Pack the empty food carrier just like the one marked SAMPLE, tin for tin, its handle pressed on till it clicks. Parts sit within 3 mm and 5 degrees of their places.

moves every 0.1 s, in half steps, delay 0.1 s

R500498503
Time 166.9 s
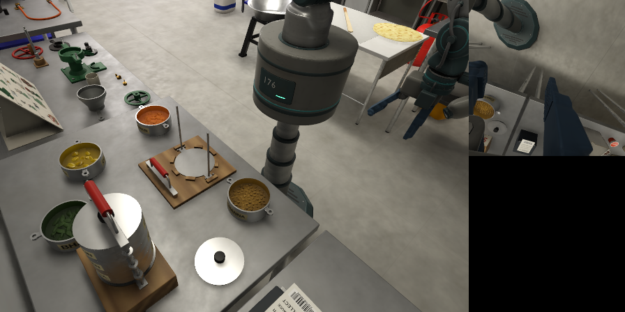C545 R619616390500600500574500433090e594473438

hold
R500496503
Re497506506
hold
Re495512510
Re494512514
Re492516515
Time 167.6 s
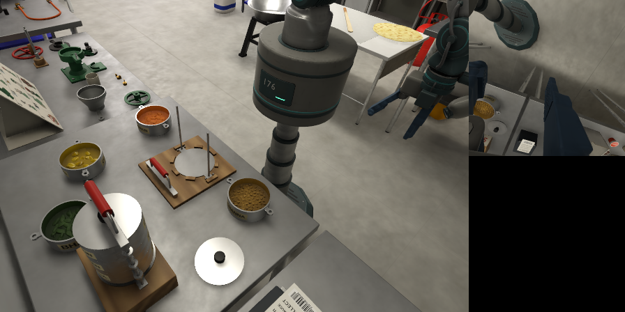C545 R619616390500600500574500433090e593474440

Re492516518
Re491520519
Re489522521
Re489524521
Re489526521
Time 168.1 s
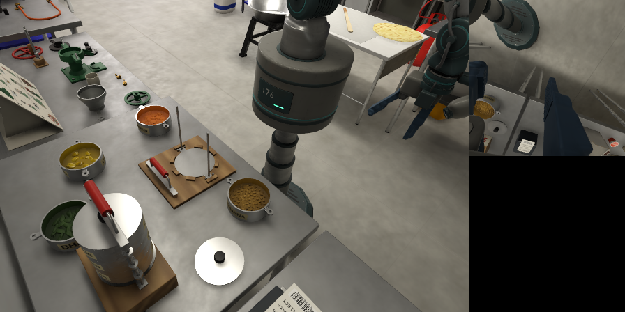C545 R619616390500600500574500433090e590479445

Re488526522
Re489528524
Re489530524
Re489532521
Re489532521
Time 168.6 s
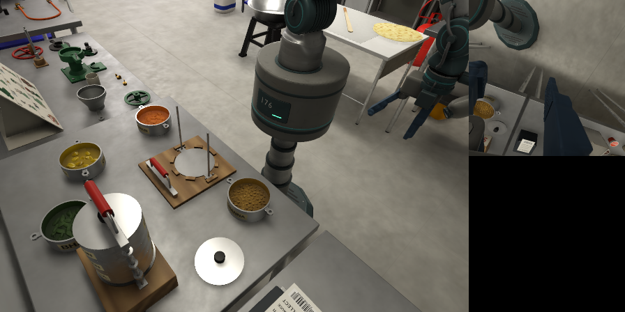C545 R619616391500600500574500433090e587486452

Re489532521
Re491532519
Re492532518
Re491532517
Re491534517
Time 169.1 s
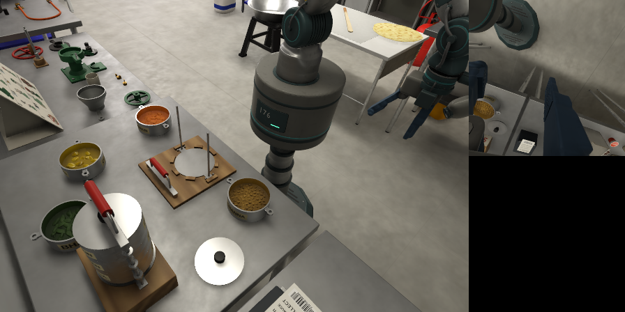C545 R619616391500600500574500433090e584494458

R501500501e491536517
Re491536517
Re494532514
Re494526511
Re497520508
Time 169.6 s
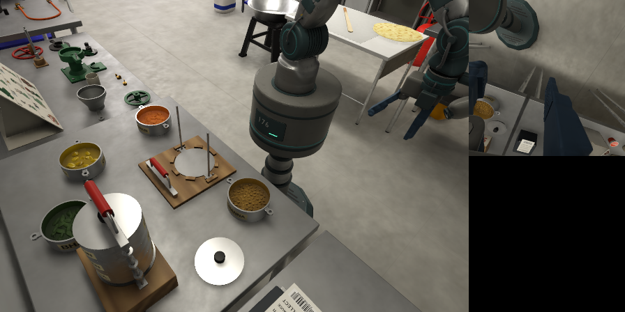C545 R619616390500600500574500433090e581503463

Re497518506
R500500503
Re500512503
hold
hold
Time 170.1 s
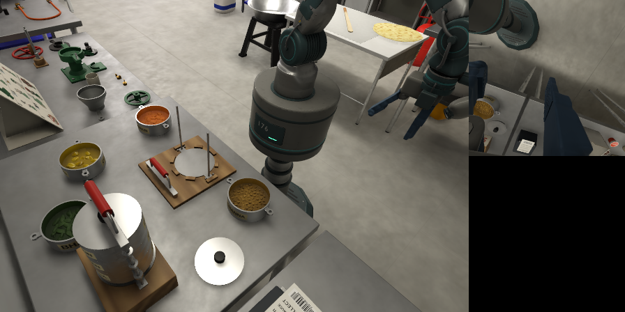C545 R619616390500600500574500433090e580507465

hold
hold
E502499
E518492
E547480
E581465
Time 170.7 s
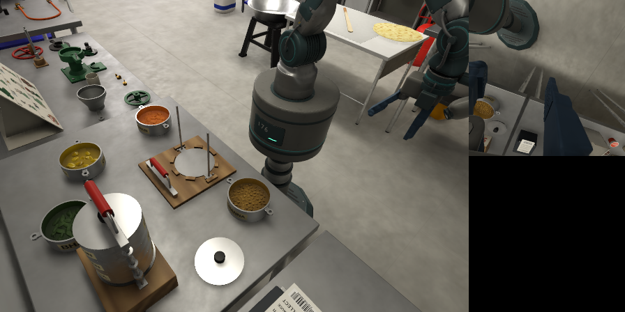C545 R619616390500600500574500433090e580507465

E609453
E623447
E619448
E597458
E562473
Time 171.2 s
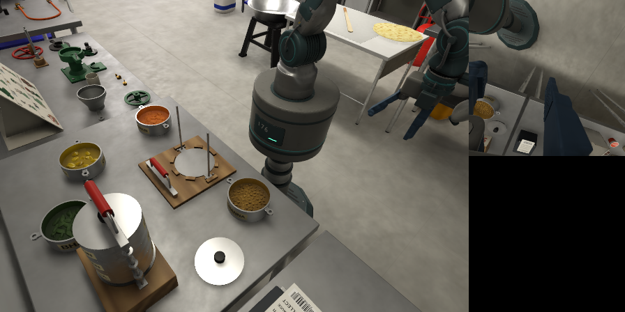C545 R619616390500600500574500433090e580507465

hold
hold
hold
hold
hold
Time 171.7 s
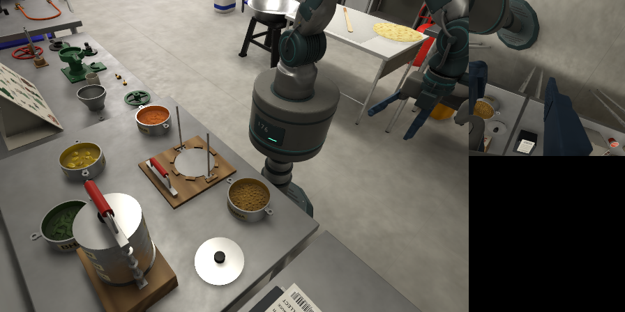C545 R619616390500600500574500433090e580507465

hold
R484498503499494501496
R463498501497490503488
R438496502494482502500
R416496500493476504490
R402498500492472506500
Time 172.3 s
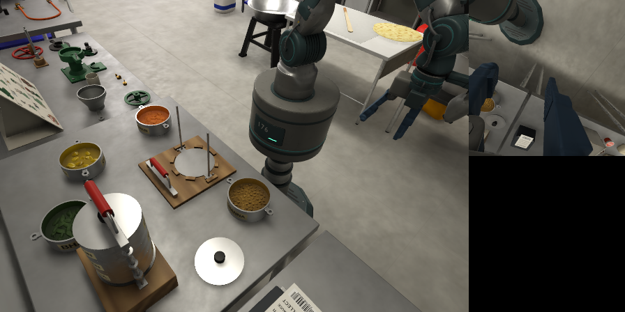C545 R610616390499600497581499441074e577506467

R395498500490470507490
R393498498490470506500
R392496497489470506490
R390498497490468507500
R392498499490468506490
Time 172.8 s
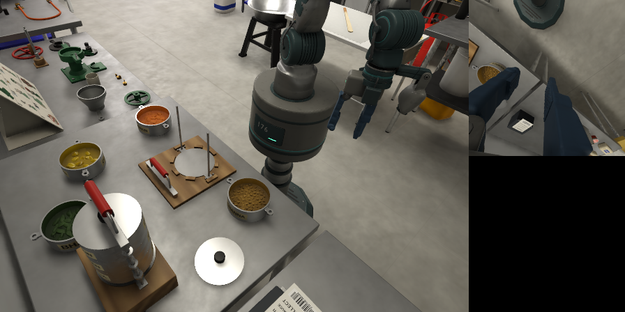C545 R581616389497599488594499466048e569504476

R392498498489470504500
R392496498488470503491
R391496499489468504500
R394498498488468504497
R395502497488470503500
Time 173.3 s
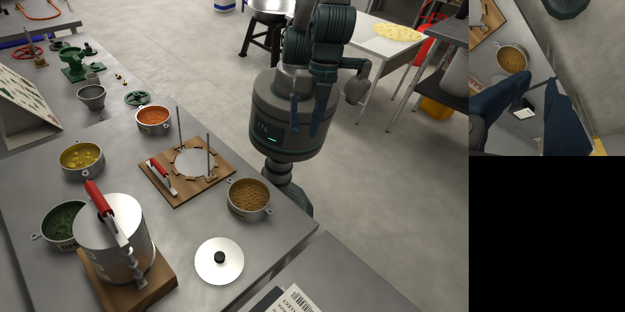C545 R553616388500597477600499495026e564503482

R402510497488470502500
R428540498488468502500
R458572498488466501500
R484594500488466500500
R496600499488470497500
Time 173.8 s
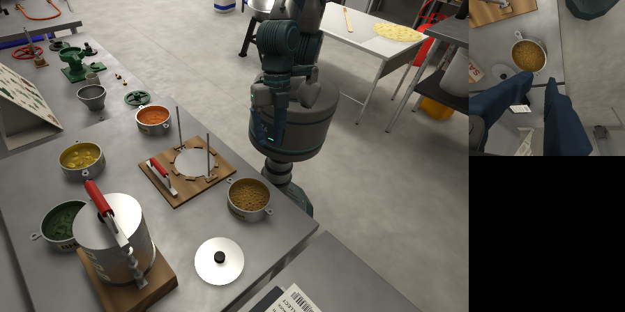C545 R534627386509594468597499525026e558504475

R503598497490476497500
R506588494494482500500
R507566492496490500500
R508544492498496499500
R504520495
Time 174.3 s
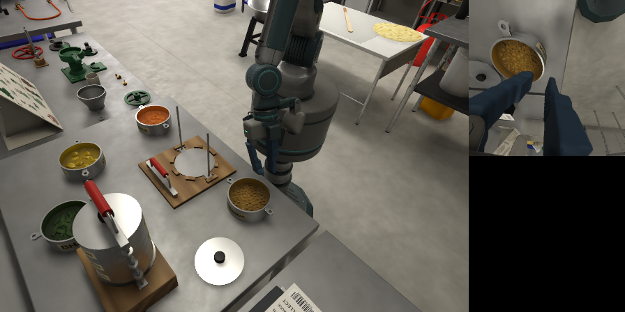C545 R535650384517592465591500542026e547511456

hold
hold
hold
R501498503
hold
R500504500
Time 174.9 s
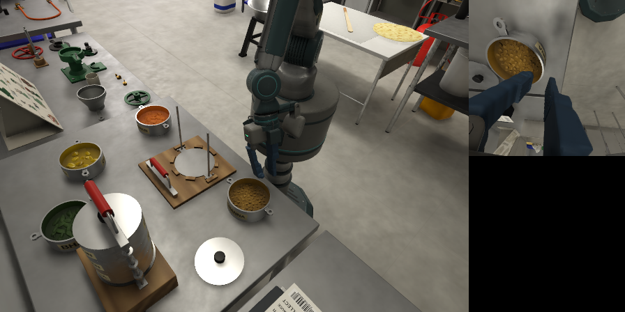C545 R535652384517592465591499542026e546512453

R501518494
R502530490
R504536486
R504536486
R504534486
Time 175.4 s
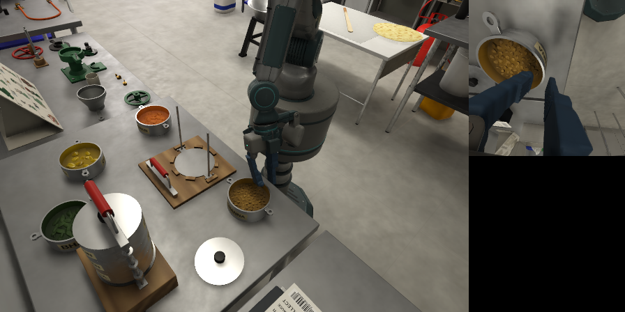C545 R535659381517592465591499542026e544515447

R501528487
R498522490
R496514494
hold
hold
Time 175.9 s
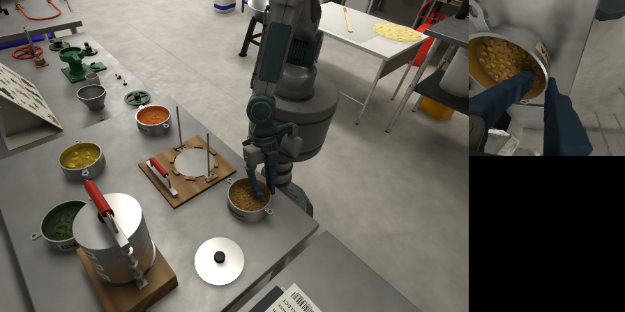C545 R535665378517592465591499542026e541521440

hold
R501498503500500500474
hold
hold
hold
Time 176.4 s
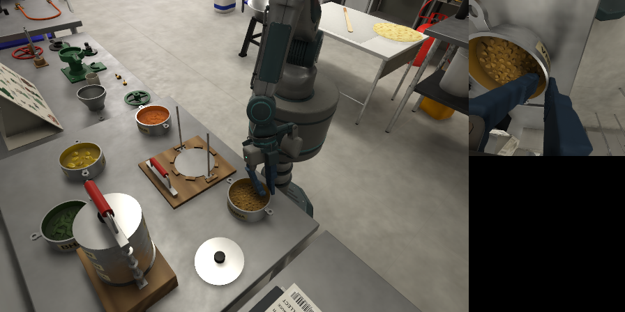C545 R535665378517592465591499542005e541521439

hold
hold
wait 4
R500494504
hold
hold
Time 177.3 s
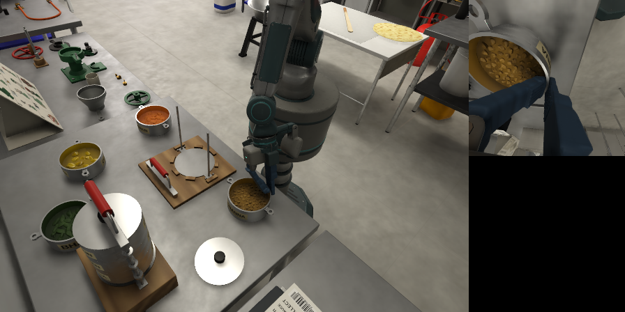C545 R535665378517592465591499542003e541521439

R500496504
hold
R500494504
R499480502
R499460502
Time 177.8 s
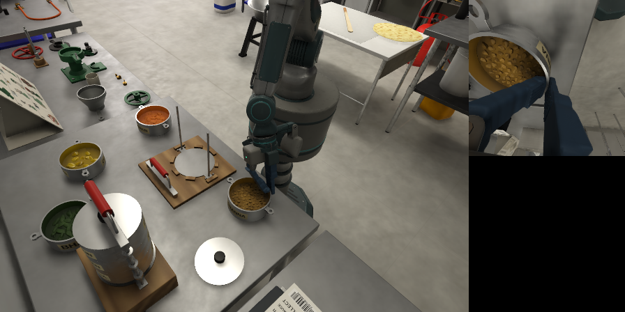C545 R535665378517592465591499542003e541520440

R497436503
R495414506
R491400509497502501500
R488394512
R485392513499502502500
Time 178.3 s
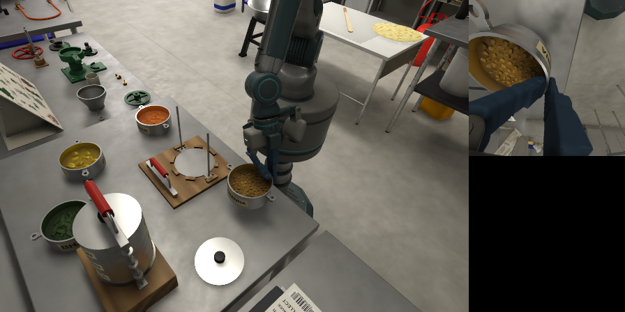C545 R534648379517592465591499541003e547512453

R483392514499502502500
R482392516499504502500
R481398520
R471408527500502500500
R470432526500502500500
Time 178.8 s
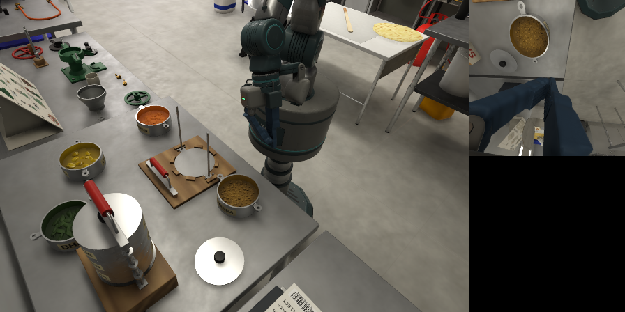C545 R530620383515592464592500539000e555504474

R482466517
R496492505
hold
R501502503500500500510
R502516505500500500507
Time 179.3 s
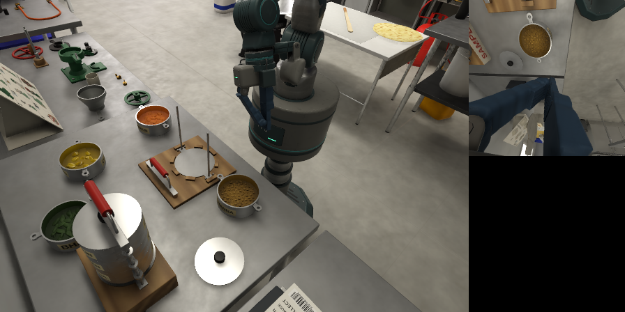C545 R526612386515592464593500538000e557503480

R501538507500500500511
R499564508500498500500
R496584509499498502512
R497598512
R500602511500498500505
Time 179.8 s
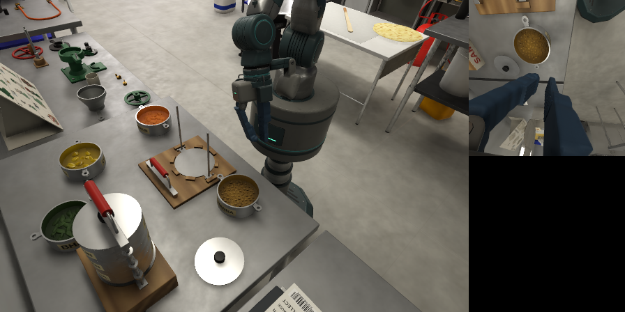C545 R525625387515592464592500539020e553505473

R502598505
R503586499
R506564496
R507538494
R503516497
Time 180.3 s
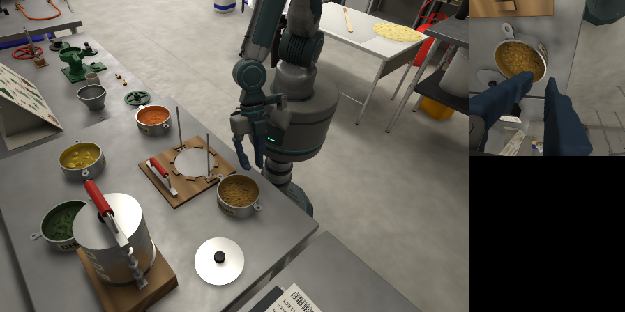C545 R526649387516592464592499540025e543511457

hold
hold
hold
R504510495
R507524490
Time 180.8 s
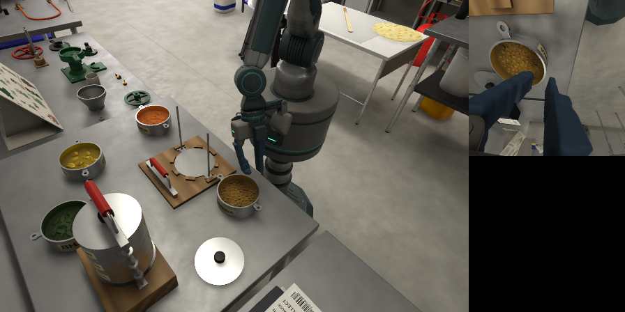C545 R526652387516592464592500540025e542512455

R508534486
R508536486
R508536486
R504532486
R500526489
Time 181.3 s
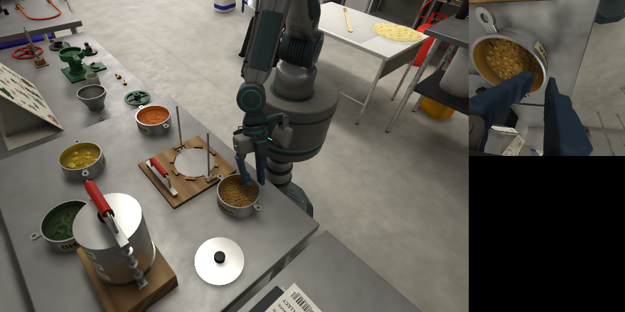C545 R528662382516592464592500540025e539517446

R497518492
R497508497
hold
R499498502
R499498502500500500475
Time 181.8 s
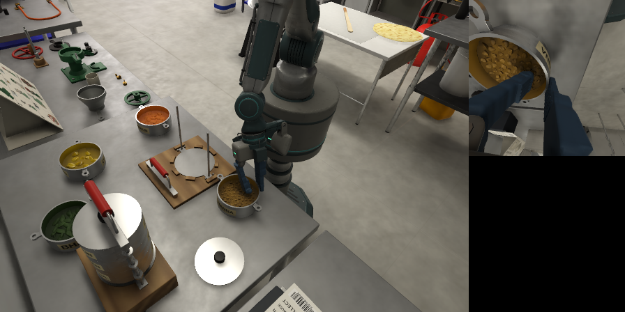C545 R527665381516592464592500540025e537521441

hold
hold
hold
hold
hold
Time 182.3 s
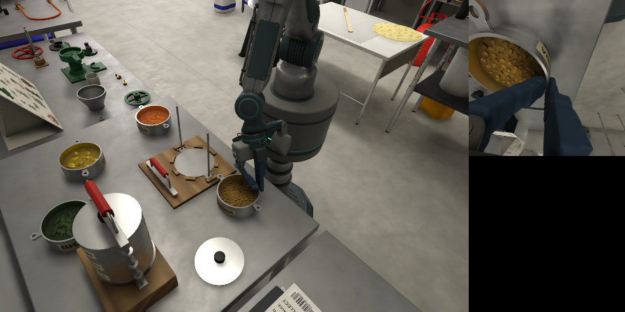C545 R527665380516592464592500540003e537521441

R501498503
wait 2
R501482503
R501460503
R500432504
R502410512
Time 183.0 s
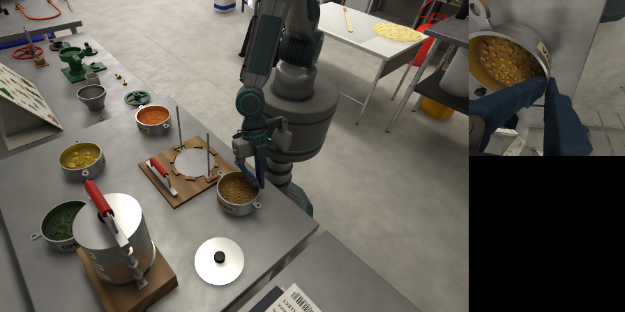C545 R528660380517592465592499540003e538519444

R503398519
R504392526
R507390529499502502500
R507390529
R508390529
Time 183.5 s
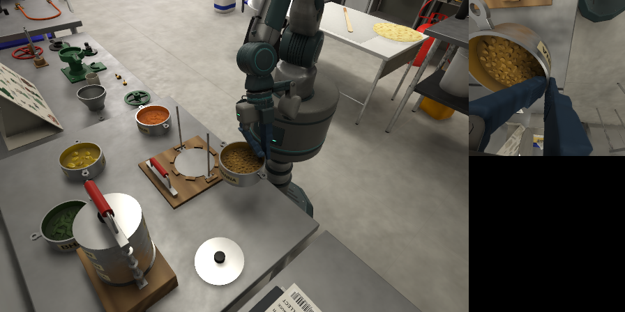C545 R529634386516592464592499538003e550507465

R505390530500502500500
R502390533
R495398539
R469428548497500501500
R441464554497502501500
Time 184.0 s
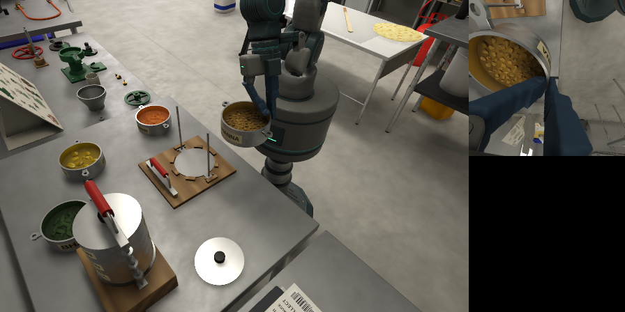C545 R529607396515592464593499537003e562502488

R417492554
R406508552501502503500
R401514548501502503500
R404516547501502503500
R412526542
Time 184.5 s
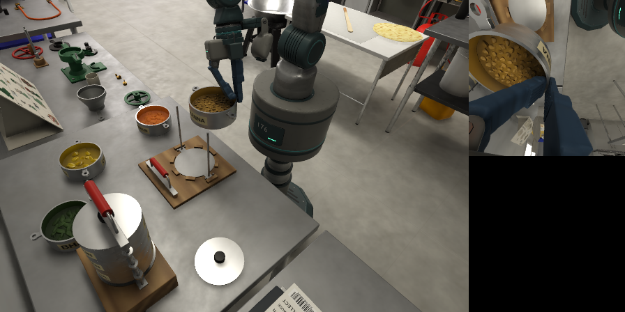C545 R505607409516592464593498536003e560502488

R428534534501502504500
R458538521
R484534509
R499520502
R502506501499500502500
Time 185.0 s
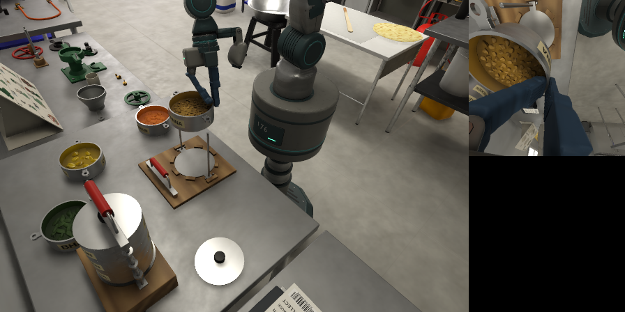C545 R493617415515592464594498535003e549504482

hold
hold
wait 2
R503496499
hold
hold
